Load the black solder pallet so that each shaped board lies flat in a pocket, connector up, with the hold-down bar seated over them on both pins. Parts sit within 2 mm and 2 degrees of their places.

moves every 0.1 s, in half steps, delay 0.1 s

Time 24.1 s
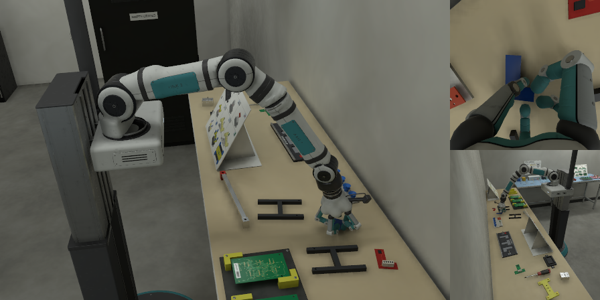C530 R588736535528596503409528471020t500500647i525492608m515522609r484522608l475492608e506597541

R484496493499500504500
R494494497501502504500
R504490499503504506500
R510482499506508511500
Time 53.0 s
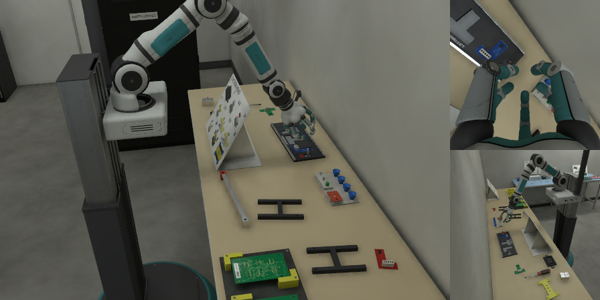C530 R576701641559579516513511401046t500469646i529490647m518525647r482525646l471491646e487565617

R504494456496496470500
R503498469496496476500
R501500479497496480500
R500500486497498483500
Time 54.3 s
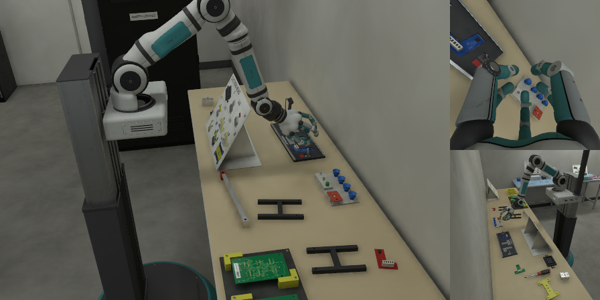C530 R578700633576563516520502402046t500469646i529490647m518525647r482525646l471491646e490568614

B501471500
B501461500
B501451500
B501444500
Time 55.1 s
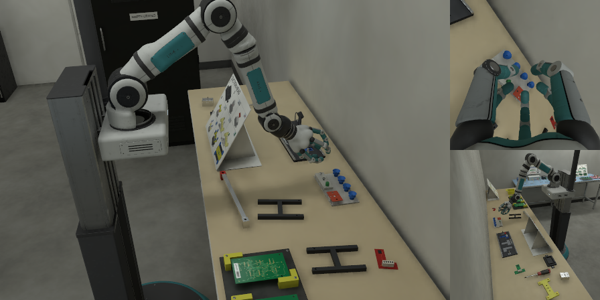C530 R583700593576563516519502402045t500469646i529490647m518525647r482525646l471491646e495568570

B501439500
B501445500
R497498500 B501452500
B501462500
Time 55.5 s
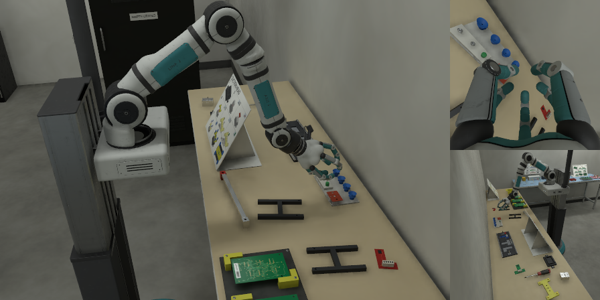C530 R586700567576563517519502402045t500469646i529490647m518525647r482525646l471491646e499568546

B501473500
B501484500
B501492500
B505489500
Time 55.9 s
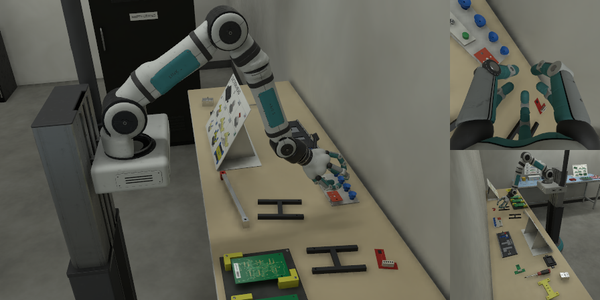C530 R588700557576563517519502402045t500469646i529490647m518525647r482525646l471491646e500568538

B513477500
B520463500
B524454499
B526451499
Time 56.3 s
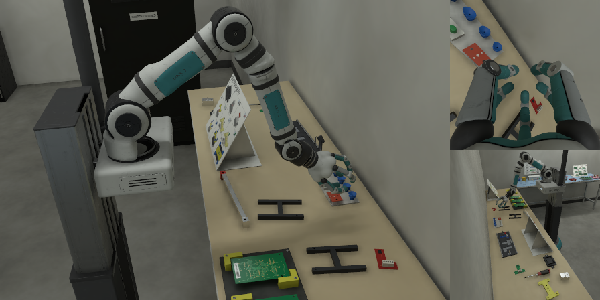C530 R595700547576563516519502402045t500469646i529490647m518525647r482525646l471491646e509568524

B525454500
B520462501
B514473500
B507487500
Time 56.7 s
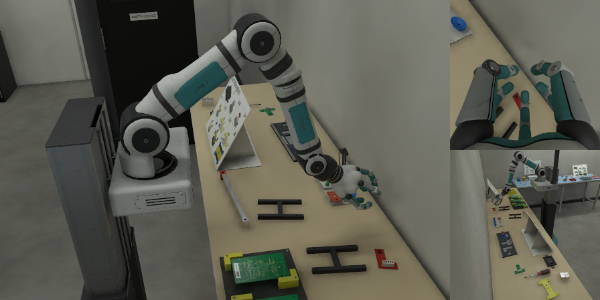C530 R607701528576563517519502402045t500469646i529490647m518525647r482525646l471491646e519568509

hold
hold
hold
hold
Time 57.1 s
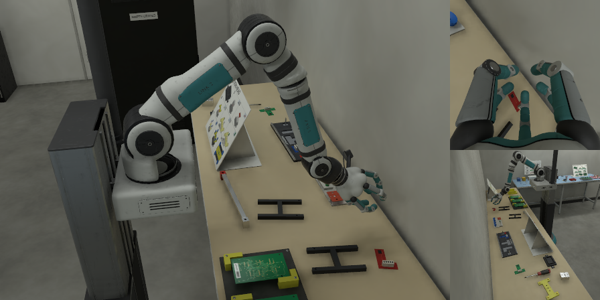C530 R608700528576563516519502402045t500469646i529490647m518525647r482525646l471491646e520568509

hold
hold
hold
hold
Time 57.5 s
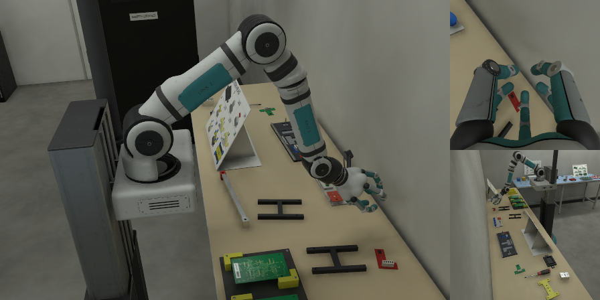C530 R608701527576563516519502402045t500469646i529490647m518525647r482525646l471491646e520568508

R500496492494498509500
R503496480487496518500
R507496467483494526500
R507500456480492531500
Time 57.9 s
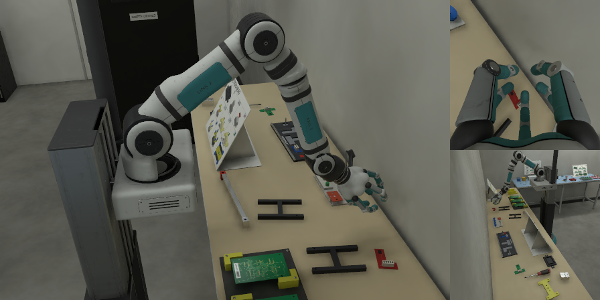C530 R609701525570570514521498402045t500469646i529490647m518525647r482525646l471491646e519565506

R511506446479492536500
R512512439481492540500
R512520436483492540500
R512526433486490540500
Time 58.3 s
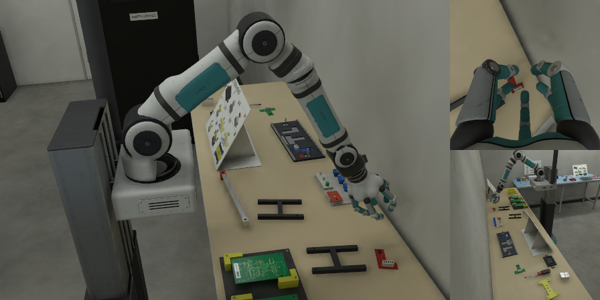C530 R611703513548588506529490405045t500469646i529490647m518525647r482525646l471491646e521567501

R512536433488490541500
R511542438490490541500
R508544449493490535500
R507544459496490530500
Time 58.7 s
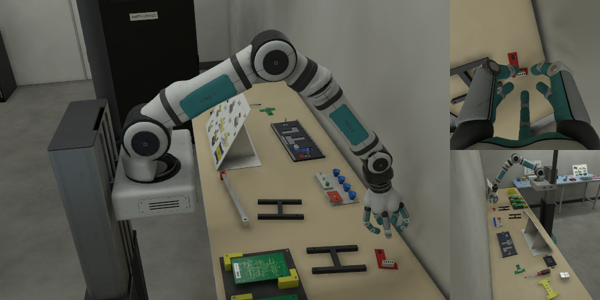C530 R613712500519598501539493408045t500469646i529490647m518525647r482525646l471491646e529580496

R503542472497492523500
R501538479499494518500
R500532489499494513500
R500528494500496508500
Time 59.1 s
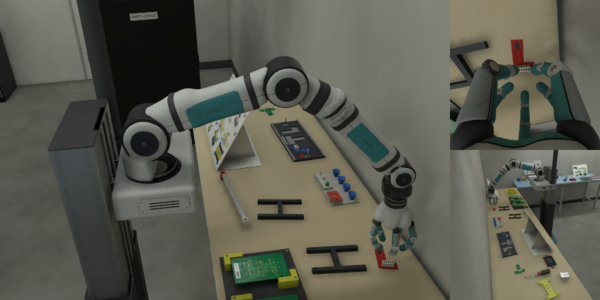C530 R613721494503600500545499411045t500469646i529490647m518525647r482525646l471491646e534594494

R499522499
R499516499
R497508500
hold
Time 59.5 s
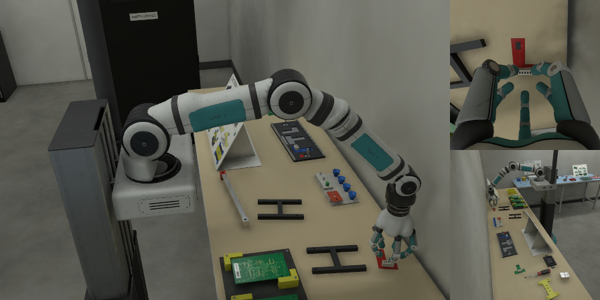C530 R613726494500600500546500411045t500469646i529490647m518525647r482525646l471491646e535598493

hold
R499498499
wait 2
R499512499500498500500i498501500m499498500r501499501l501500501
R500526500t500501500i497501499m498497499r501498500l502500500
R499532501t500505498i492503497m495493496r505494497l507502497
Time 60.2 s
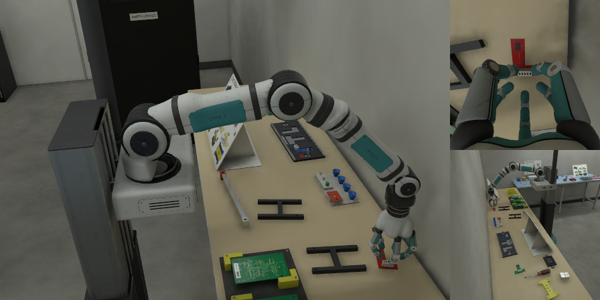C530 R613728494500600500547500412045t500469646i528491647m518524647r482524647l471491647e535600493

R500528500t500502501i499500500m500499500r501499500l501500500
R497524500t500502499i496501498m498496498r503496498l505502498
R499516499t500498502i503499502m502503502r498502502l498499502
Rt500499500i503499501
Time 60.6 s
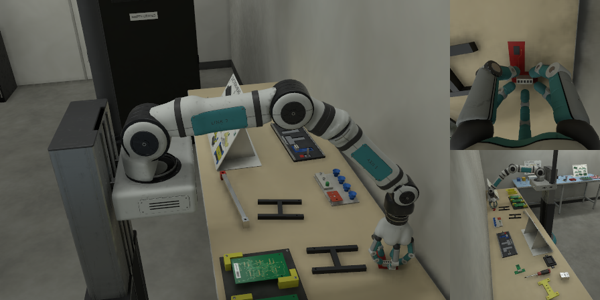C530 R614734494500600500547500412037t500472646i524492645m515520645r485521645l475492645e536605494

R497502497r498503501l497499501
hold
hold
Rt500501500i499501500m499498500r501499500l502501500
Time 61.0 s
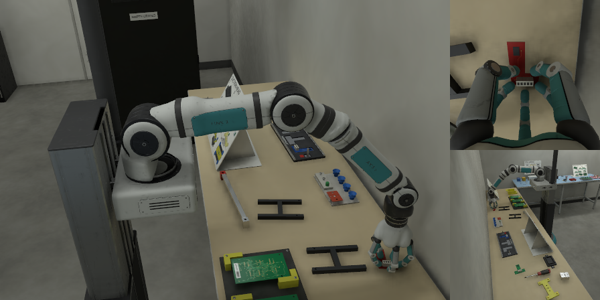C530 R614735494500600500547500412042t500471646i527491646m517523647r483523646l473491646e536605494

Rt500504500i496502500m497496500r503496500l504502500
hold
Rt500504500i495501500m497496500r503496500l505501500
Rt500504500i495501500m497496500r503496500l505501500
Rt500504500i495501500m498498500r503496500l502500500
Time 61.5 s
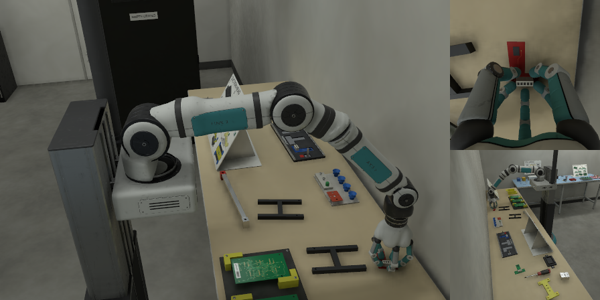C530 R614735494500600500547500412032t500475646i523493647m514519647r486519647l476492647e536605494

Rt500504500i495502500m500500499r503496500l500500499
Rt500504500i495502500m500500499r503496500
Rt500504500i495502500r503496500
Rt500504501i495502500r503496500
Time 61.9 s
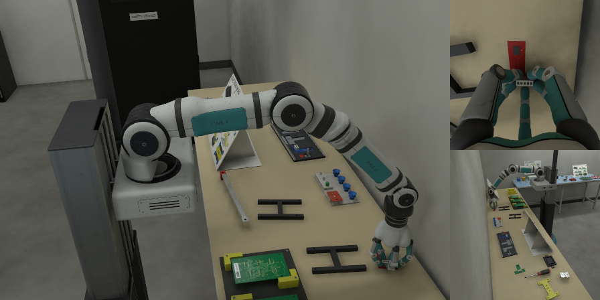C530 R614735494500600500547500412025t500480646i518494647m514519647r489515647l476492647e536605494

Rt500504500i495502500r503496500
Rt500505500i495502500r503495500l500501500
Rt500505500i499500500r503495500
Rt500501500i497501499r502498499
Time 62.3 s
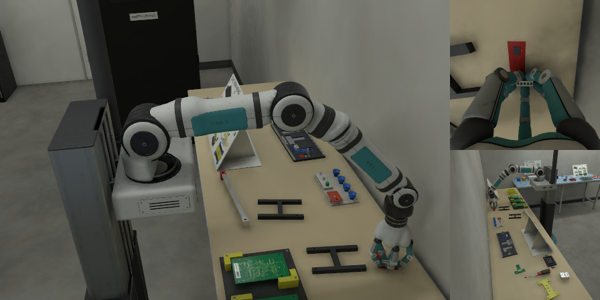C530 R614735494500600500547500412020t500485647i514496648m514519647r491512648l476492647e536605494

Rt500504497i491503495m495494497r505493494l507502497
Rt500508494i486505491m492489494r509488490l513504494
R499496499t500510493i483506489m490487492r511485488l516505492
R499490499t500509495m491489493r511486490
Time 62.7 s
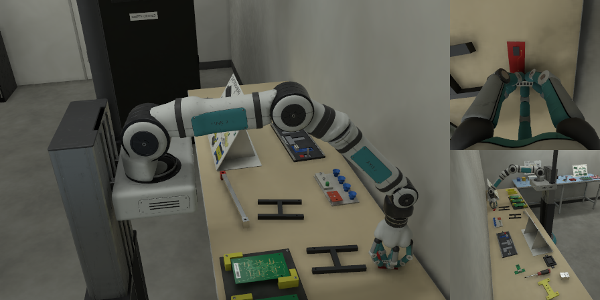C530 R614735494500600500547500412016t500487646i512496647m513517646r492511647l477492646e536605494

R497482500i486506491
R497474500l514505493
R499468499r510486490
R499460499
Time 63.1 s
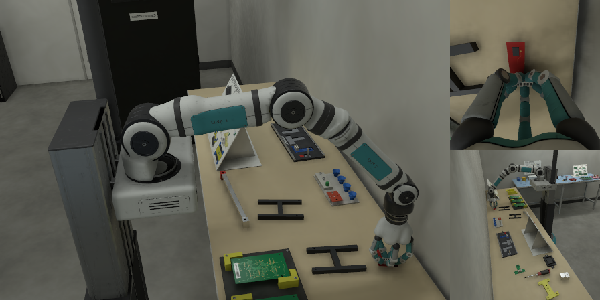C530 R614731494500600500547500412016t500487645i511495646m513517646r492511647l478492646e536601494

R499460499
R499474499
hold
R499498499
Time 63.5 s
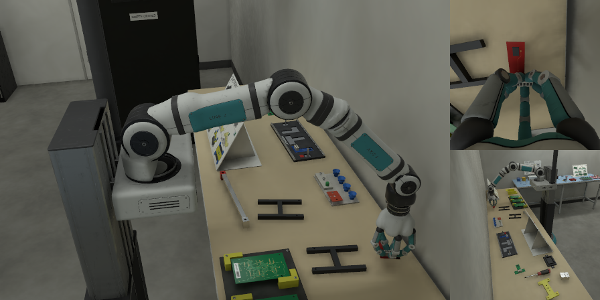C530 R613725494500600500547500412016t500487645i511495646m513517646r492511647l478492646e535597494

hold
R497492500i487507492
R496470501500496497500
R496444504500490492500
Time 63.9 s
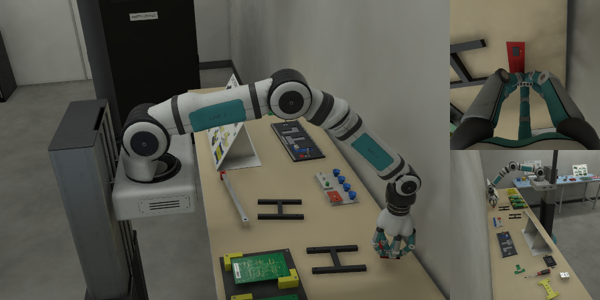C530 R614724494500600500547500412016t500487645i511496646m513517646r492511647l478492646e534595494

R494430511500476480500
R490430521498462470500
R489436531494454463500
R489446534490450459500
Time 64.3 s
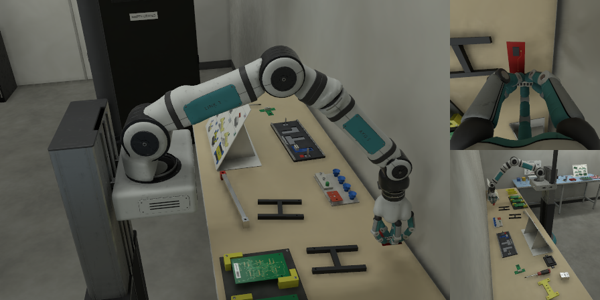C530 R613710498517598501564489424016t500487645i511496646m513517646r492511647l478492646e526576496

R488458535487448456500
R488468535486448458500
R489478531484454459500
R492486526486462463500
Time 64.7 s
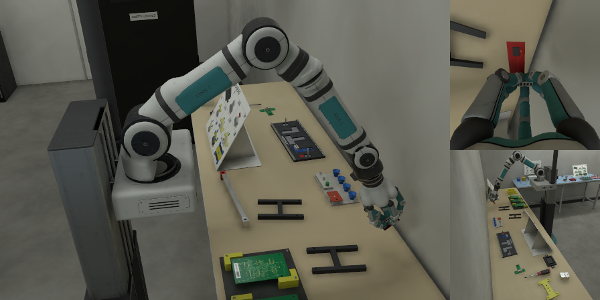C530 R612702506547588503580460455016t500487645i511496646m513517646r492511647l478492646e519565499

R493494521487470470500
R494498517487478476500
R494500509490484482500t499507496i488508492m490490493r510486489
R496498504494488486500
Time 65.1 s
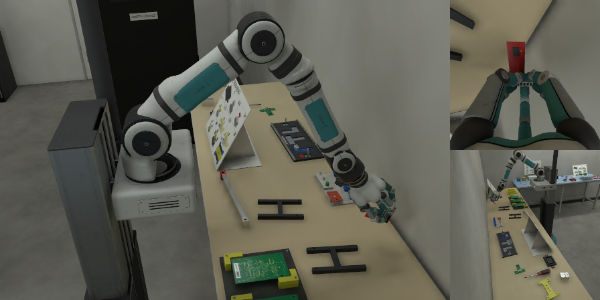C530 R611701510563577506576440477016t500487645i511496646m513517646r492511647l478492646e519565501

R496498501494490489500
R497500500494494492500
R499500499499496496500
R499498499
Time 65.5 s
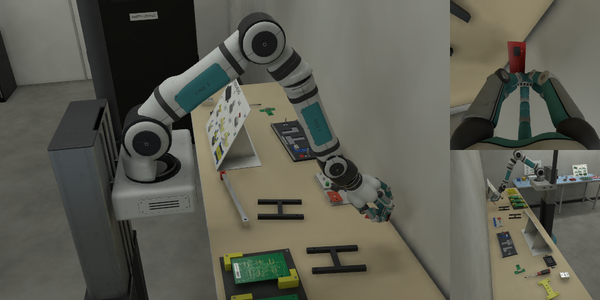C530 R611701511568573507573433484016t500487645i511496646m512518646r492511647l478492646e519565501

hold
hold
hold
Rt499507496m491489493r511485489l515506492 B498505500
B495513500
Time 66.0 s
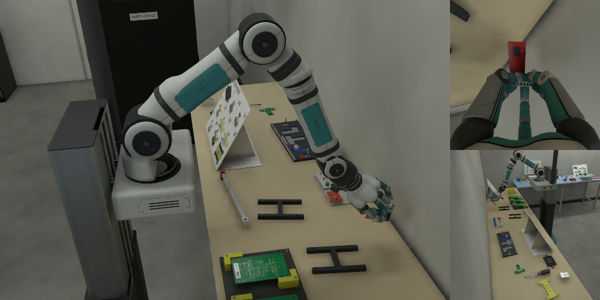C530 R611700511568573508573433484016t500487645i511496646m512518646r492511647l478492646e519565501

B492522500
B488531500
B485538500
B483544500
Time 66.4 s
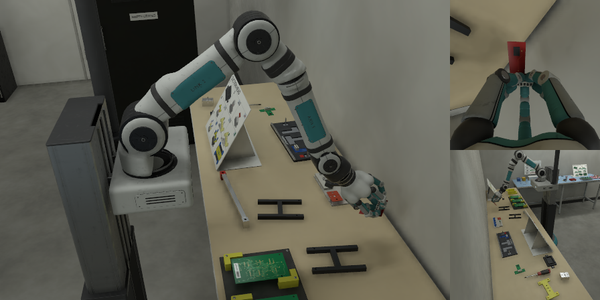C530 R606701521568573508573433484016t500487645i511496646m512518646r492511647l478492646e513565513

B482548500
Rt499507496 B481550499
Rt499507496 B481551499
Rt499507496 B481550500
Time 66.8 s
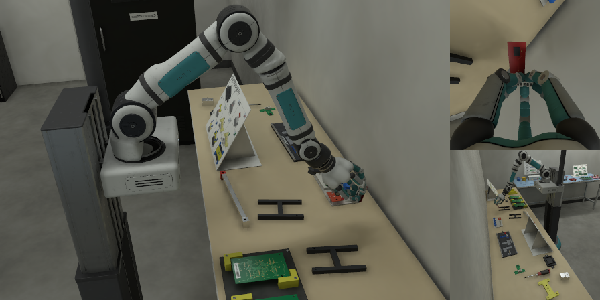C530 R596700541568573508573433484016t500487645i511496646m512518646r492511647l478492646e503565534

Rt499507496l515507492 B482547500
Rt499507496m492489493 B484542500
Rt499507496 B487536500
Rt499506497i489507493 B489528500
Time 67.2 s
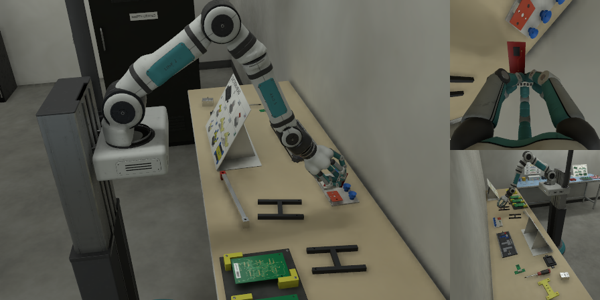C530 R586700560568573508573433484016t500487645i511496646m513517646r492511647l478493646e494565551

Rt499506497l515506492 B492519500
Rt499506497 B496510500
Rt499507497 B499505500
Rt499507497 B501507500
